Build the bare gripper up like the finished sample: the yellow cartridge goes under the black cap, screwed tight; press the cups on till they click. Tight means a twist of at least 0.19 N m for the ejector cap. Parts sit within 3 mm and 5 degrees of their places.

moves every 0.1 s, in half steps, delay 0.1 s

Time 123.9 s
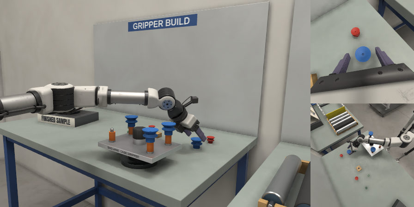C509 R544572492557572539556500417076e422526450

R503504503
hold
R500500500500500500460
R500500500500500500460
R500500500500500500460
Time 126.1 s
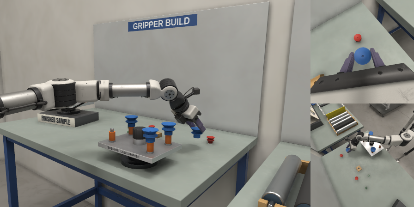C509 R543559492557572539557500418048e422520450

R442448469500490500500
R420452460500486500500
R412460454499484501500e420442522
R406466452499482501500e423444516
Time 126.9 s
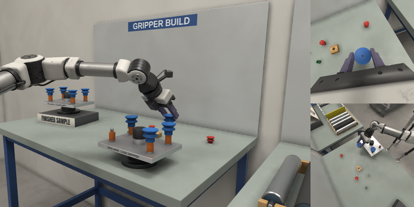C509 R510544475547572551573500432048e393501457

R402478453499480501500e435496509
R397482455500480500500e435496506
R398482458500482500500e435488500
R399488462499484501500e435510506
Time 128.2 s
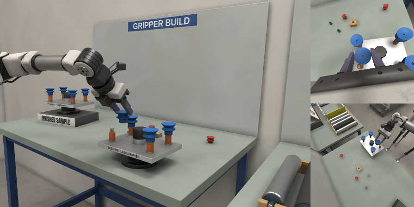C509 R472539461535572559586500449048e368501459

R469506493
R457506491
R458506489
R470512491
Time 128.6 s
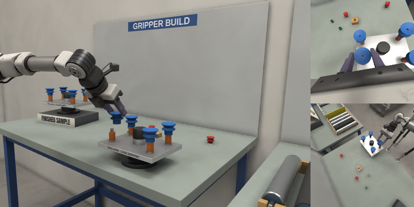C509 R465540459536572559586500449048e361502458

R484516496
R496516499
R500514500
R500516500
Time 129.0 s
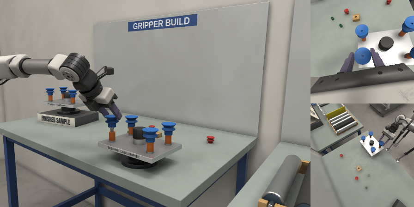C509 R463543459535572559586500449048e359503458

R500518500
R500514500
hold
hold
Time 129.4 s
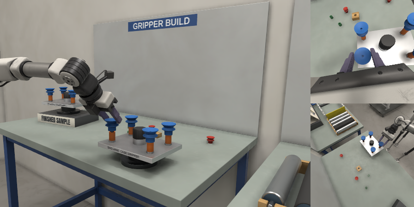C509 R463546459535572559586500449048e359504459

hold
R500506500
R500510500
R500512500
R500510500
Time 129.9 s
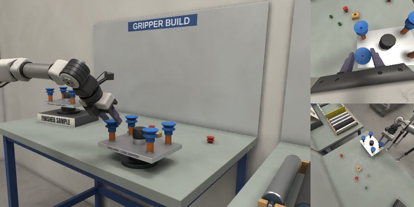C509 R463547459535572559586500449048e359505459

R501510501500500500500
hold
R501504501
R501498501
hold
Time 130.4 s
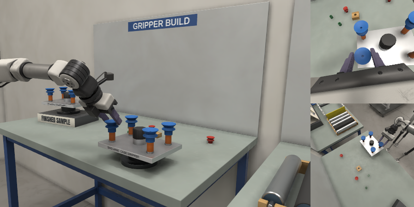C509 R463547459535572560586500449048e359505459

hold
R501498501500500500517
hold
hold
hold
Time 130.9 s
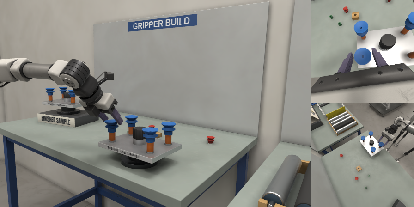C509 R463547459535572560586500449065e359505459

R500496497
R495480493
R494460486500502500500
R500448476503512497500
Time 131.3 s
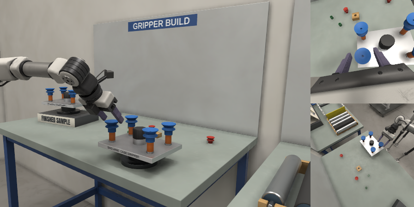C509 R462543458536572559586500448065e359503458

R510446468506524497535
R522452464507532495500
R532456462508534494500
R532458462507534493500
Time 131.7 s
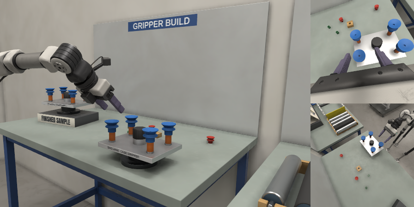C509 R466533451549568554574500433087e357502457

R531458463505532494500
R524464468504526496500
R519472474503518497500
R511484485501510496500
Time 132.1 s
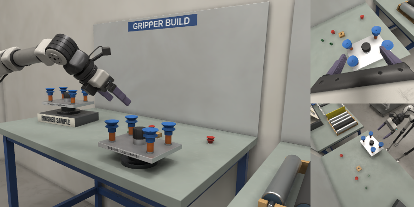C509 R471526444560565546561501420100e357502458

R504492496
R499500501500500500500
hold
R500500500
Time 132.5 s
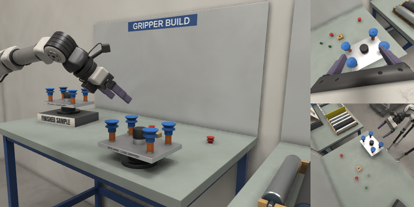C509 R472525444561564546559500419100e357502458

hold
hold
hold
hold
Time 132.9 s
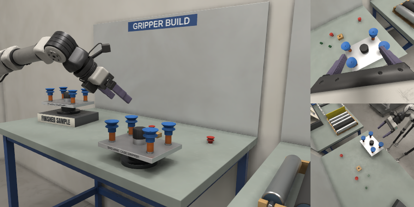C509 R472525444561564546559500420100e357502458

hold
hold
hold
hold
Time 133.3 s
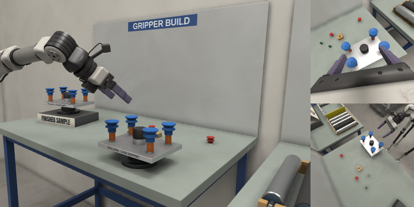C509 R472525444561564546559500420100e357502458

done
